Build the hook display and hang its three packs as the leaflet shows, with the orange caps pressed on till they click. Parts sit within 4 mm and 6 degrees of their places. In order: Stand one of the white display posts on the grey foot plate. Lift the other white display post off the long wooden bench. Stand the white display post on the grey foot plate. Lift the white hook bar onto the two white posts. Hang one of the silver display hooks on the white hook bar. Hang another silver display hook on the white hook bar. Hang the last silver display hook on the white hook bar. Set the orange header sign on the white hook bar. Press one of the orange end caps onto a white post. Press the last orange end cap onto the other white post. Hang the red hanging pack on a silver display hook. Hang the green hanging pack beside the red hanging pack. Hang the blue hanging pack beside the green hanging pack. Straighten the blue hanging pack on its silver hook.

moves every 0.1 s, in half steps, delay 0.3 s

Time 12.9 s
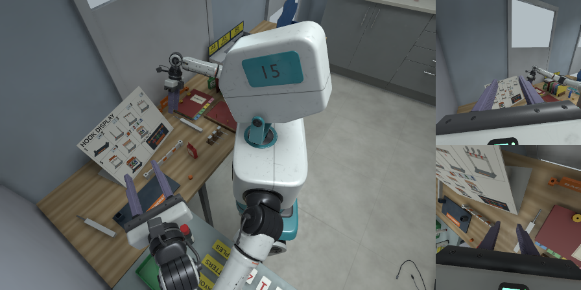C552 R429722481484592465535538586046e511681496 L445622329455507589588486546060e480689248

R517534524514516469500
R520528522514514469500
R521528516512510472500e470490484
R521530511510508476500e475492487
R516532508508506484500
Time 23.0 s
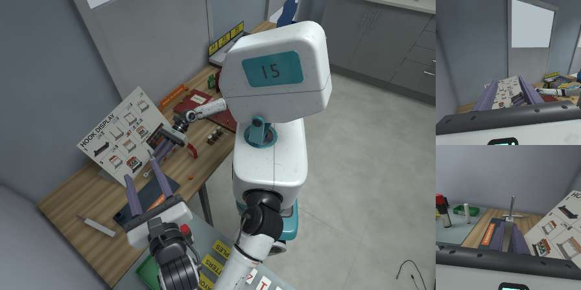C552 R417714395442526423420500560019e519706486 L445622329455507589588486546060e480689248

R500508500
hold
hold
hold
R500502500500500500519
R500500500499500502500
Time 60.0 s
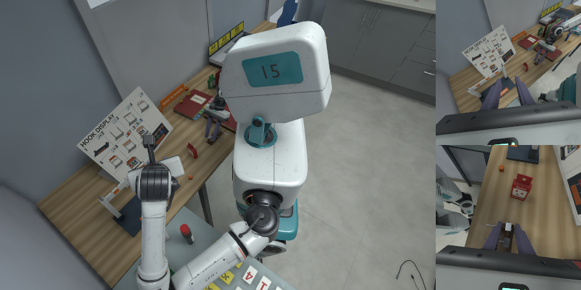C552 R476744450470586459420501560036e560653501 L445649352474571566593500536038e457662262

R500500500
R500500500500500500464
hold
hold
hold
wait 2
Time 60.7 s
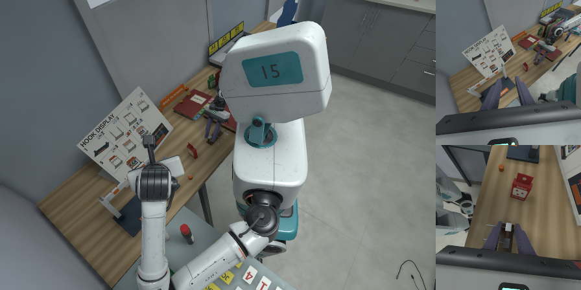C552 R476744450470586459420501560026e560653501 L445649352474571566593500536038e457662262

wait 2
R499494502
R499486502
R500474500
R500464500500500500500
R498456499
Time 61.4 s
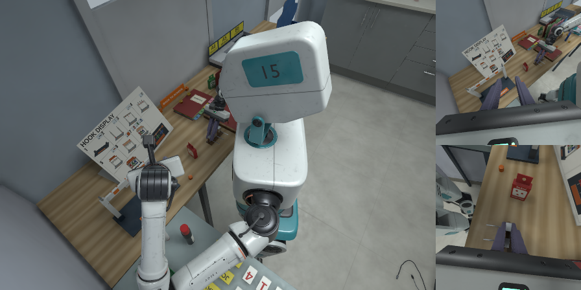C552 R476743450471586459420501560014e561653500 L445649352474571566593500536038e457662262

R495450497
R485444490e504510500
R472440481
R456436472
R444432464
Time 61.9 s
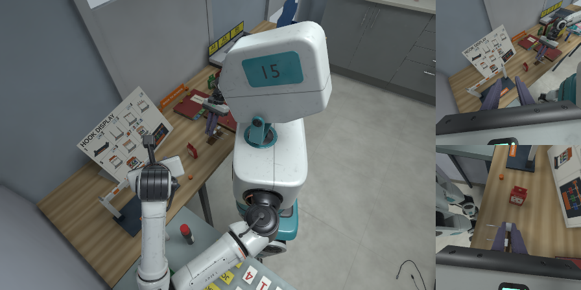C552 R475730449470587459420501560014e564652499 L445649352474571566593500536038e457662262

R437430461
R435430460
R436428458
R436428458
R434430459
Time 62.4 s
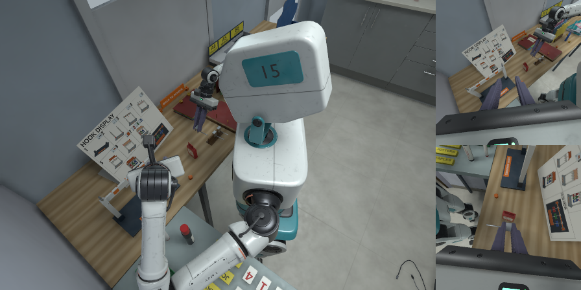C552 R460711439471587459420501560014e544660504 L445649352474571566593500536038e457662262

R434430459
R434432457
R435436455e402480467
R435450448
R431464442
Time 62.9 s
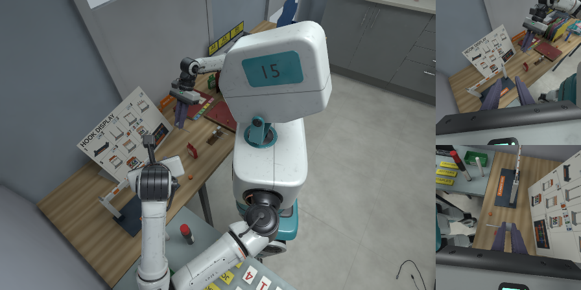C552 R443693429471587459420501560014e519663501 L445649352474571566593500536038e457661262

R430482435
R430494427
R429500425
R427500424
R426500426
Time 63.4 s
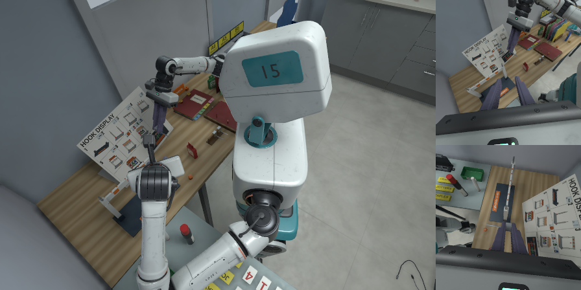C552 R423682410472587459420501559014e489658485 L445649352474571566593500536038e457661262

R426500426
R426500426
R429502425
R435506421
R443510419
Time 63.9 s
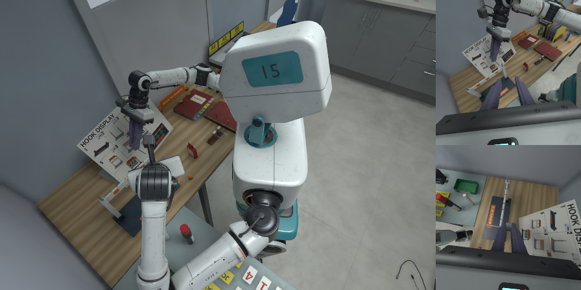C552 R402682389472587459420502559014e471654464 L445649352474571566593500536038e457661262

R456518416
R468528414
R479534424
R488538440
R494536463
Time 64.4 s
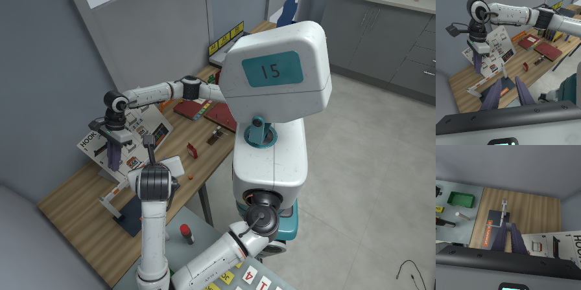C552 R390685368472587460420501560014e464652443 L445649352474571566593500536038e457661262

R496532482
R498524495
R499514497
R500506500
hold
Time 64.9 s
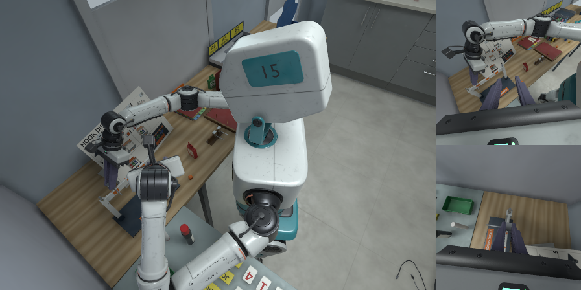C552 R387695356471586459420501560014e462656432 L445649352474571566593500536038e457662262

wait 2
R502502501
R502506501
R499508502
R499508502
R500508500
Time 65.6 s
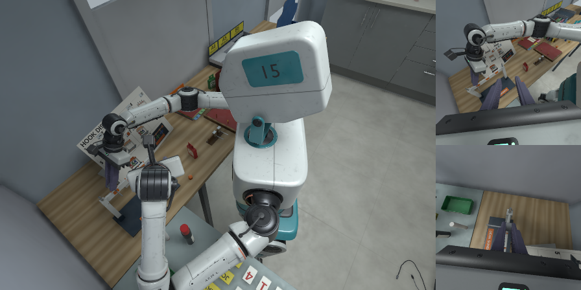C552 R387697356471586459420501560014e462656432 L445649352474571566593500536038e457662262

R500508500
R500508500
R500510500
R500510500
R500510500
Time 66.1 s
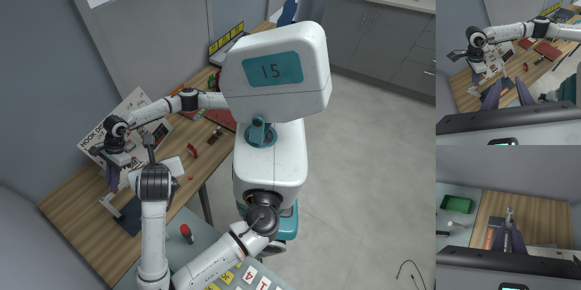C552 R387699356471586459420501560014e462658433 L445649352474571566593500536038e457662262

R500510500
R500510500
R500510500
R500510500
R500510500
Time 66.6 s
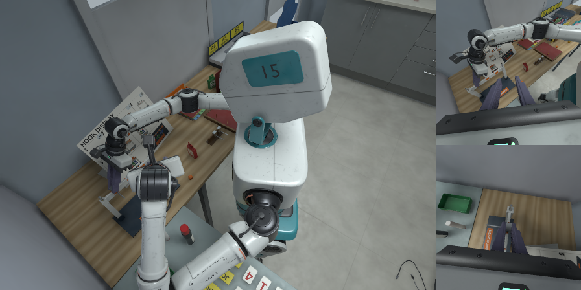C552 R387702356471586459420501560014e462659433 L445649352474571566593500536038e457662262

R500510500
R500508500
R500508500
hold
hold
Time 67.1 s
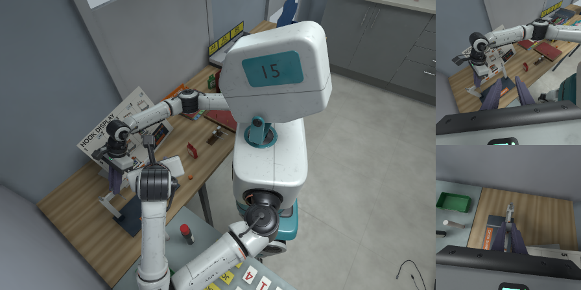C552 R387704356471586459420501560014e462661433 L445649352474571566593500536038e457662262

hold
R499502502502500501519
R499500502
hold
hold
hold
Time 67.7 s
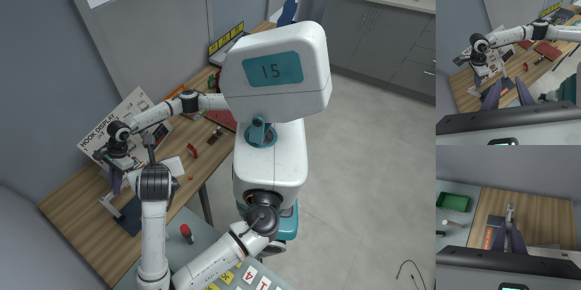C552 R387705356470586460420500560014e462661433 L445649352474571566593500536038e457662262

hold
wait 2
R502494501
R504484505
R507470508
R508460511498502499500
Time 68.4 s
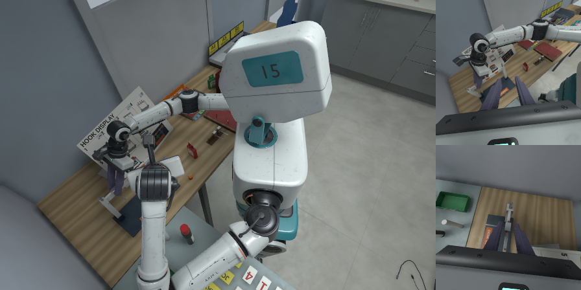C552 R387705356470587460420500560033e462661434 L445649352474571566593500536038e457662262

R511452517
R514448525
R514450543
R516456560500498500503
R519462580
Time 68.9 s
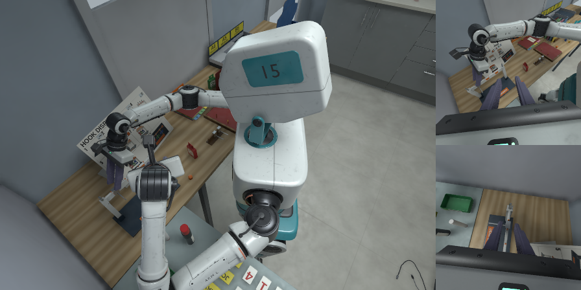C552 R390695360470586459420501560033e462655438 L445649352474571566593500536038e457662262

R523468591501500498500
R533478592
R547486587
R559494582
R568498578
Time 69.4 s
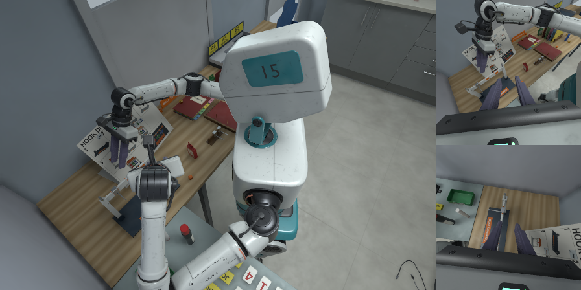C552 R395683380470586460420500560036e468653457 L445649352474571566593500536038e457662262

R573500576
R575502577
R573502576
R573502576501500498500
R575502577
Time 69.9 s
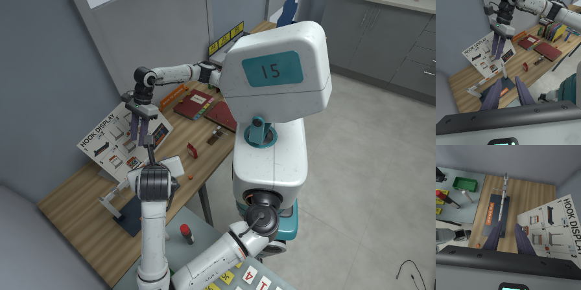C552 R413682403470586460420500560036e483657480 L445649352475571566593500536038e457662262

R575502577
R572504574
R572512569
R571526564
R570542557500500500500
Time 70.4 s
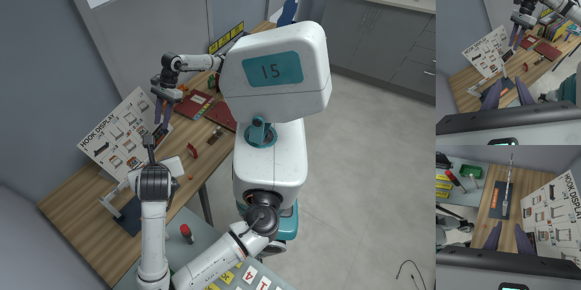C552 R433682425469586460420500561036e506660497 L445649352475571566593500536038e457662262

R569556549
R569566545
R568570542501500498500
R568570542
R568570542e607474481
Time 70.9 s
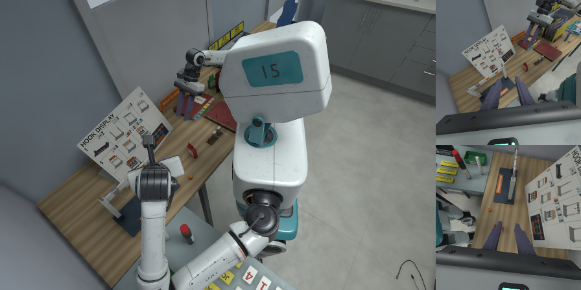C552 R453693441469586460421499561036e538660504 L445649352475571566593500536038e457662262

R568570542
R566570543
R566570541
R560568536
R548568529
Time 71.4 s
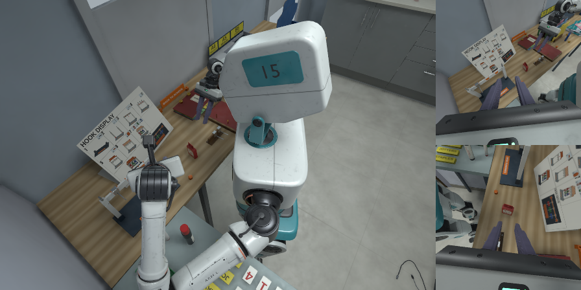C552 R472713453469586460421499561036e568652498 L445649352475571566593500536038e457662262

R531562518503500499500
R518550509
R506534501
R499520497
R498510499
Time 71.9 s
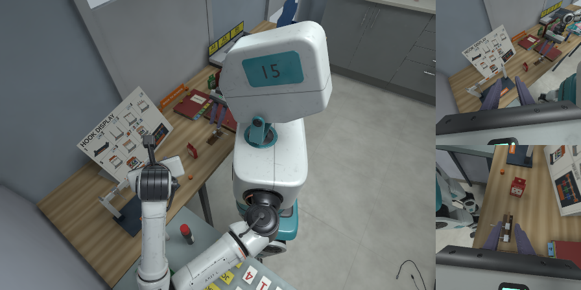C552 R485730460469586460421499561036e577648493 L445649352474571566593500536038e457662262

hold
hold
hold
R498502499
R496508498498498499500
R493516496
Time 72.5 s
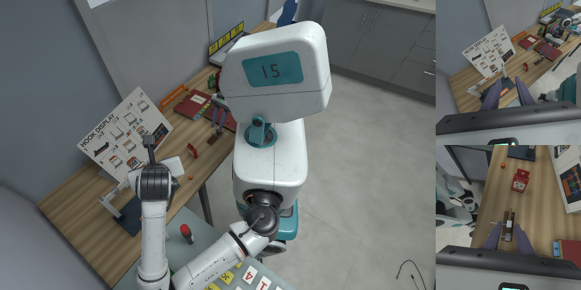C552 R485735460469587461421499561036e575648494 L445649352474571566593500536038e457662262

R491522495498498499500
R490524493499498497500
R493526492499500497500
R495522493
R496516495
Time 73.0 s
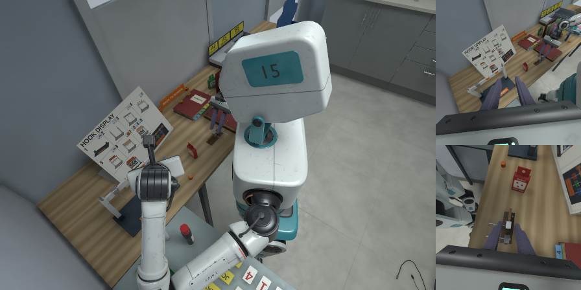C552 R484739459471587459420501560036e572649496 L445649352474571566593500536038e457662262

R497510496
R498506499
hold
hold
R500500500500500500464
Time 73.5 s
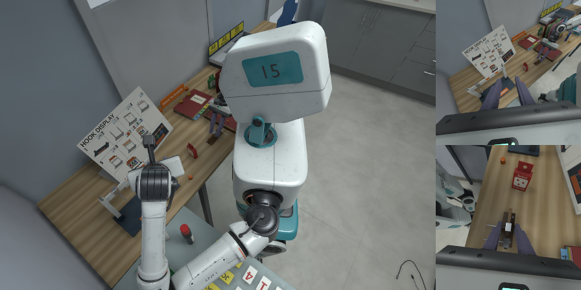C552 R482744458471587459420502560036e567651498 L445649352474571566593500536038e457662262

hold
hold
hold
hold
hold
hold
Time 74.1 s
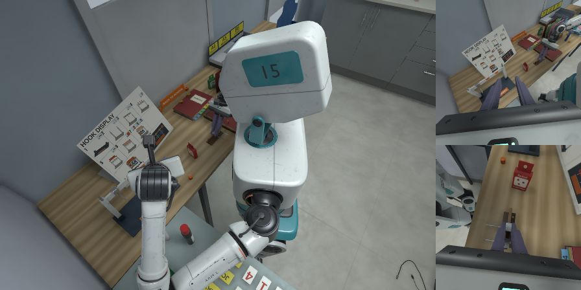C552 R482744458471587459420502560014e567651498 L445649352474571566593500536038e457662262

hold
R500494500
R500486500
R500476500
R500466500e520504492
R500456500e521502490
R497450496
R487446491
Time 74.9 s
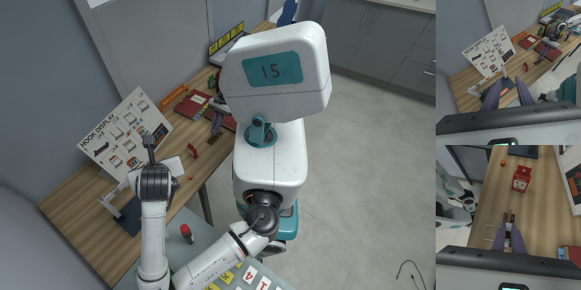C552 R482739458471587459420501560014e570651497 L445649352474571566593500536038e457662262

R474440484
R460436477
R448432471
R439432466
R437430465499500502500
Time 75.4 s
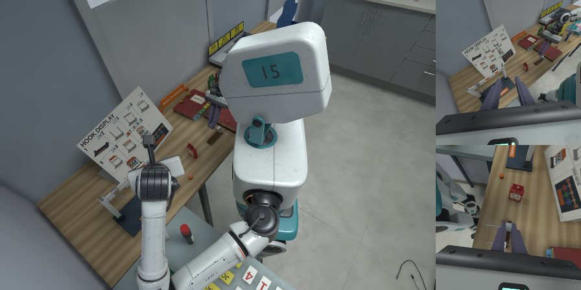C552 R478725455471587460420502560014e571651496 L445649352474571566593500536038e457662263

R438428463
R438428463
R436430462
R436430462e394512504
R436430462e395500495
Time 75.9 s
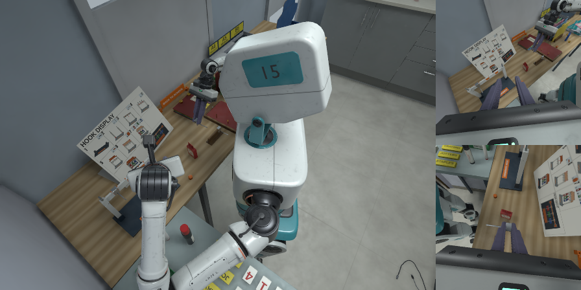C552 R460703445471587459420501560014e546659504 L445649352474571566593500536038e457662263

R437434461e396494487
R435448455e400494480
R433462447e405490471 Le500498500
R431480437
R429492432501500503500
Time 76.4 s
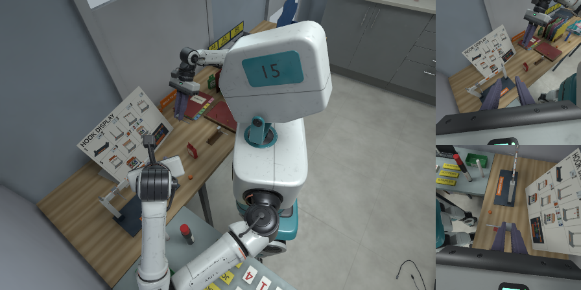C552 R442685433471587459420502560014e516660500 L445649352474571566593500536038e457661262

R430498430
R430498427
R430500427
R430500427
R430500427
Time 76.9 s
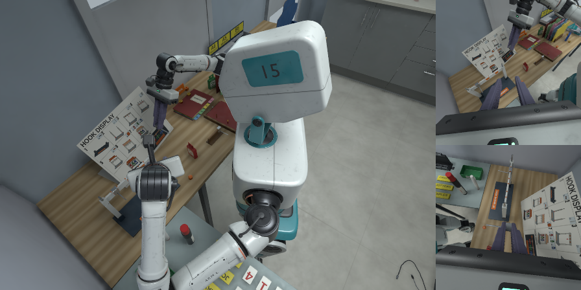C552 R425682416471587460420501559014e495658490 L445649352474571566593500536038e457661262

R430500426
R439506423
R448512421
R465518416
R478526416
